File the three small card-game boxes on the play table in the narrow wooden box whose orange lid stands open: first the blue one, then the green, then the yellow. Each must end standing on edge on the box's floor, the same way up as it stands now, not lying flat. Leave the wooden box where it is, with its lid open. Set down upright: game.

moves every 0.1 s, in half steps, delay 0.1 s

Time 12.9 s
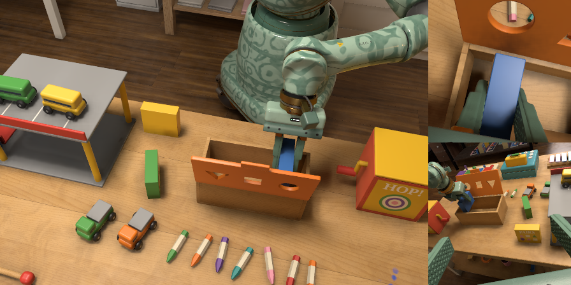C550 R472603480516539409401508486110e430567592 L539672374491591460402500521028e609617426

L502562501
L502544501
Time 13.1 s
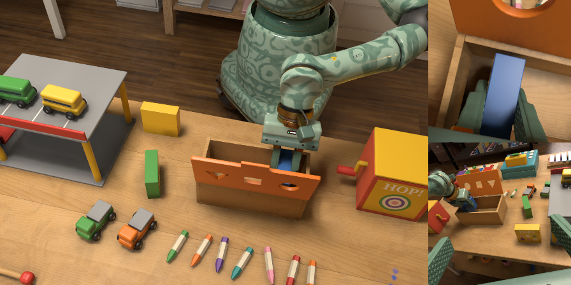C550 R472603480516539409401508486110e430567592 L539680374491591460402500521028e608621427

L502530501
L502516501
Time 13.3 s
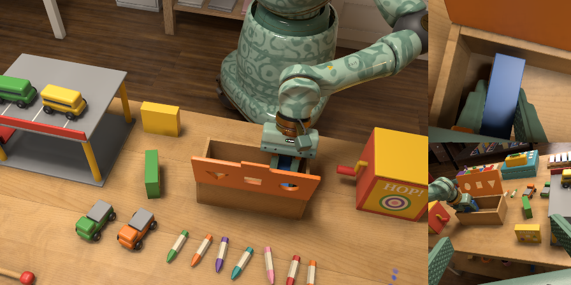C550 R472603480516539409401508486110e430567592 L539684374491591460402500521028e608623428

L500504500
hold
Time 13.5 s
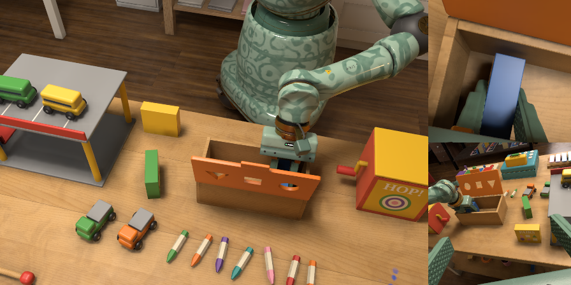C550 R472603480516539409401508486110e430567592 L539685374491591460402500521028e607623428

hold
L500500500500500500513
hold
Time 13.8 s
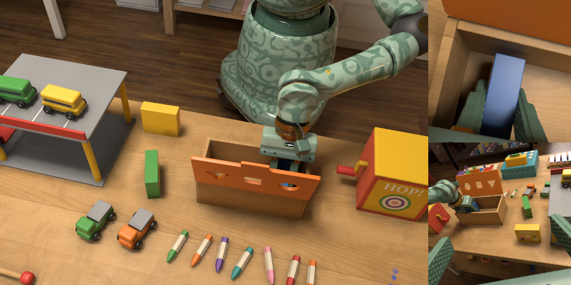C550 R472603480516539409401508486110e430567592 L539685374491591460402500521028e607623428

hold
hold
